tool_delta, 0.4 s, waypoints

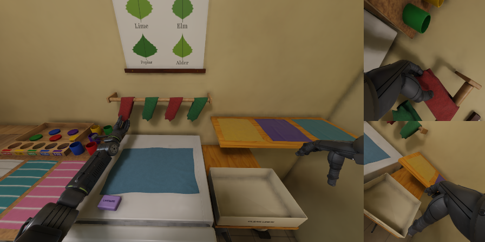R 386 298 232, 0 100 0, 0 0 100, 81, tips 13 -10 103, 18 89 104, 3 90 105, -11 90 102, -24 88 86. L -350 355 612, 19 -72 67, 17 -65 -74, 28, tips 12 -19 104, 18 -60 105, 4 -59 105, -10 -60 102, -23 -62 92. Base. Head 0 32. Camera 667, 0 53 85, 100 0 0

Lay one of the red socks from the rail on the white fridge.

R500500500500500500500 L500502500500500500501t500501500i500499500m500500500r500500500l500500500 B500500500
